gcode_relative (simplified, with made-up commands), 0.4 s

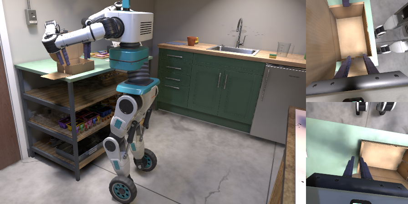R 475 -137 937, 10 -8 -99, 12 99 -6, 22. L 491 93 929, -9 -26 -96, -99 12 6, 49. Base. Camera -658 1364 1307, 33 -87 -37, -93 -37 5

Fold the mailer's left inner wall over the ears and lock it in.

T1 G91 G1 X0.8 Y0.0 Z4.4 A-0.1 B-0.2 C0.1 S22.1
T2 G91 G1 X3.0 Y22.3 Z30.8 A1.4 B-3.9 C-10.6 S33.0
